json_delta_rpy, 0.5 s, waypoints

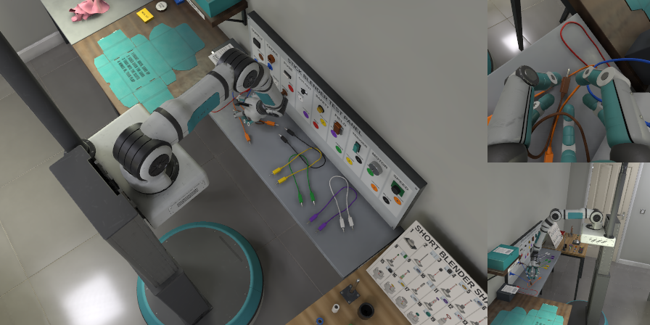R 552 232 62, -11 67 -73, 97 -7 -21, 44, tips 0 -30 146, 28 -9 146, 17 24 146, -18 25 147, -29 -9 147. Base. Camera -69 -649 1692, 25 38 -89, 75 -66 -7

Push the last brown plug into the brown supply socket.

{"arm": {"position": {"x": 1.8, "y": 11.9, "z": -9.3}, "rotation": {"roll": -0.1, "pitch": -0.4, "yaw": 0.5}, "thumb": {"thumb_x": 0.0, "thumb_y": 0.2, "thumb_z": 0.1}, "index": {"index_x": -0.1, "index_y": 0.4, "index_z": 0.4}, "middle": {"middle_x": -0.3, "middle_y": -0.6, "middle_z": 0.2}, "ring": {"ring_x": 0.3, "ring_y": -0.2, "ring_z": 0.0}, "little": {"little_x": 0.5, "little_y": 0.0, "little_z": -0.2}}, "base": {"forward": -0.1, "left": 0.1, "turn_left": 0.0}}
